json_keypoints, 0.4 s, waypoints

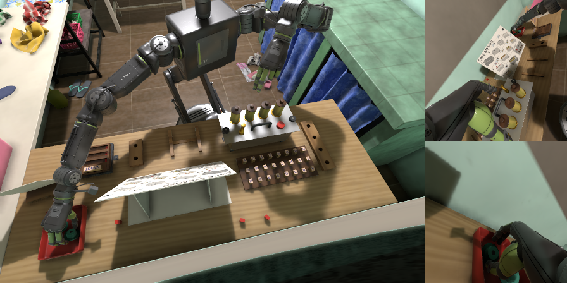R 466 -843 837, 31 -29 -91, 68 -59 42, 42, tips 15 18 124, 24 75 126, 6 75 125, -10 41 62, -22 39 56. L 393 39 1102, 0 0 -100, -52 85 0, 96, tips 15 12 123, 23 -104 125, 6 -106 125, -10 -40 66, -22 -39 60. Base. Camera 774 -417 1645, -40 25 -88, 52 86 1
{"right": {"points": [428.8, -807.9, 946.0, 444.6, -824.3, 824.1, 487.3, -861.4, 850.6], "thumb": [14.8, 17.8, 124.1], "index": [23.7, 75.1, 125.5], "middle": [6.5, 75.4, 125.2], "ring": [-9.9, 40.9, 62.5], "little": [-21.8, 39.0, 56.5]}, "left": {"points": [393.0, 39.1, 1222.1, 362.5, 88.6, 1102.2, 423.2, -10.2, 1102.1], "thumb": [14.7, 12.1, 123.0], "index": [23.4, -103.8, 125.0], "middle": [5.9, -105.9, 125.2], "ring": [-10.1, -40.4, 66.2], "little": [-21.6, -38.6, 59.8]}, "base": [0.0, 0.0, 0.000]}

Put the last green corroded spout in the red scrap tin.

{"right": {"points": [428.5, -808.4, 946.5, 444.1, -824.6, 824.7, 486.1, -861.0, 850.3], "thumb": [15.1, 18.6, 123.8], "index": [23.6, 74.9, 125.6], "middle": [6.7, 75.0, 125.1], "ring": [-9.9, 40.7, 65.8], "little": [-20.8, 38.9, 58.1]}, "left": {"points": [389.8, 44.2, 1234.1, 358.4, 93.5, 1114.3, 419.1, -5.4, 1114.0], "thumb": [14.7, 12.3, 123.2], "index": [24.0, -105.5, 124.6], "middle": [5.9, -106.1, 125.2], "ring": [-10.2, -40.3, 65.5], "little": [-21.3, -38.6, 59.8]}, "base": [0.0, 0.3, 0.000]}
